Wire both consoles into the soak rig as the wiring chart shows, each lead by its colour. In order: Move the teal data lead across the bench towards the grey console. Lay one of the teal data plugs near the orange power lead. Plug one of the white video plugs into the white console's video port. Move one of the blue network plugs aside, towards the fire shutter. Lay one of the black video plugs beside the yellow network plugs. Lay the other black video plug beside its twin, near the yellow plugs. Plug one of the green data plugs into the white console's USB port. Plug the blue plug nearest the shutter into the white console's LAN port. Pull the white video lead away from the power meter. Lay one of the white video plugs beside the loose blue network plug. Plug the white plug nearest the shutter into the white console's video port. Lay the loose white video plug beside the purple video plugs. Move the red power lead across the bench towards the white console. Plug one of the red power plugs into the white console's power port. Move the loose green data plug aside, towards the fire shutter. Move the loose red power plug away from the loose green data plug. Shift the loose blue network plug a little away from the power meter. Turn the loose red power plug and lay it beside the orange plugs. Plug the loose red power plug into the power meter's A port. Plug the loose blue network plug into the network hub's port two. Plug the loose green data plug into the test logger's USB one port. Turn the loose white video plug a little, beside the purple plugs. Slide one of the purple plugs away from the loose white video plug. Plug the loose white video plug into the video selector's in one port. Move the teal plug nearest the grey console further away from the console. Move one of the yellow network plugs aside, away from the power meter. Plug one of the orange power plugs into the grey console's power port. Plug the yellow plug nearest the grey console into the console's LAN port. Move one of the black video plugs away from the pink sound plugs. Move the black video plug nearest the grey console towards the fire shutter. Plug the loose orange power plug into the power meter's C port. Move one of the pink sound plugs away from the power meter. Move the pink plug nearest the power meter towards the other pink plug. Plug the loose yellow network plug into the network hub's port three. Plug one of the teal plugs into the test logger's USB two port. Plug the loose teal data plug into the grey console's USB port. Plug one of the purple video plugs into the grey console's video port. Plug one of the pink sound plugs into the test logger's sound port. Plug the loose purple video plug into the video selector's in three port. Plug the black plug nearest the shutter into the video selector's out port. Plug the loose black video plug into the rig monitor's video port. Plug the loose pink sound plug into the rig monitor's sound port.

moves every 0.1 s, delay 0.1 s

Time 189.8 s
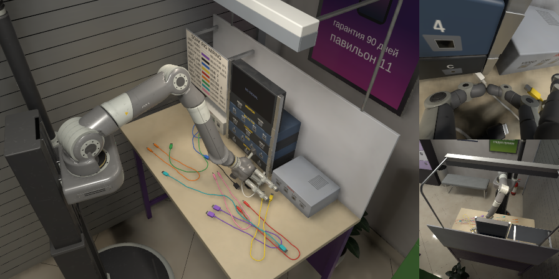C543 R558831535573568508529480406001t500482657i530624657m500505660r470624657e465695537

R500500500502493507500t500500501i500500501m500506500r500500499
R499500501502495506500t500498501i500504497m500511501r500503497
R497500504t500497501m500511501r500503498
R497500507m500508501
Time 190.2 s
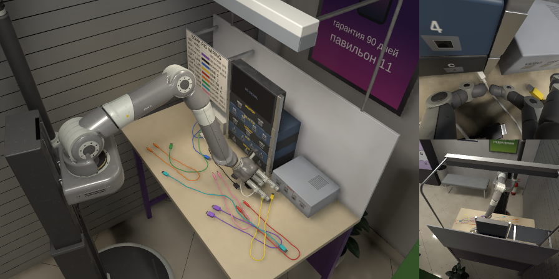C543 R558832535567573514536484408006t500483657i530624657m500512659r470623658e470691530

R497500507500499500500
R498500505m500501500
R498500504
R498500503
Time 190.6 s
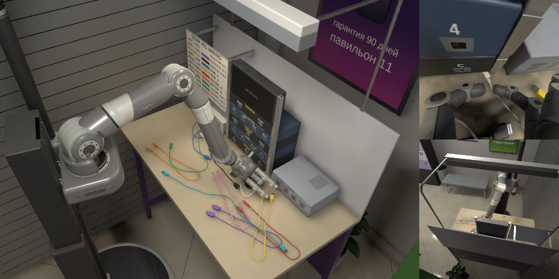C543 R556832538567573514537484408013t500481658i530625657m500518660r470625657e469691531

hold
hold
hold
hold
